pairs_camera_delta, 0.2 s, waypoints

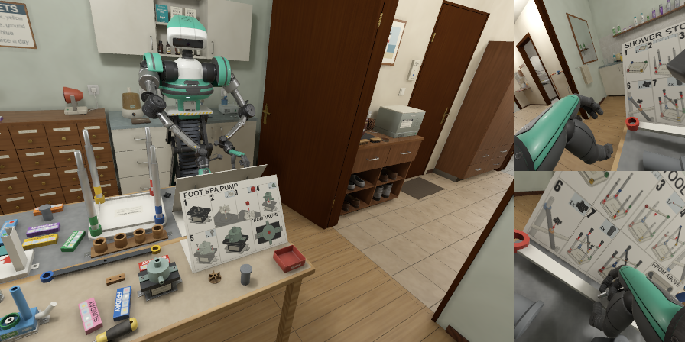R -251 121 1385, -8 90 44, 45 42 -79, 8, tips 17 30 107, 18 62 108, 6 43 65, -9 41 58, -21 40 53. L -96 -6 1516, 14 98 -11, -88 18 44, 56, tips 15 -11 124, 24 -82 125, 6 -82 125, -10 -41 66, -21 -39 60. Base. Camera 772, 8 -89 -44

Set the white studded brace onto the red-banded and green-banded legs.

R: position x=-8 y=-37 z=-25 rotation rx=-0.8 ry=-1.5 rz=-1.8 grip=-8 thumb thumb_x=+0 thumb_y=+9 thumb_z=-4 index index_x=+2 index_y=-10 index_z=-5 middle middle_x=+0 middle_y=+0 middle_z=-1 ring ring_x=-1 ring_y=+1 ring_z=-1 little little_x=+0 little_y=+1 little_z=-1 | L: position x=+0 y=+0 z=+0 grip=+1 thumb thumb_x=+0 thumb_y=+0 thumb_z=+0 index index_x=+0 index_y=+0 index_z=+0 middle middle_x=+0 middle_y=+0 middle_z=+0 ring ring_x=+0 ring_y=+0 ring_z=+0 little little_x=+0 little_y=+0 little_z=+0 | base forward=+0 left=+0 turn_left=+0.0
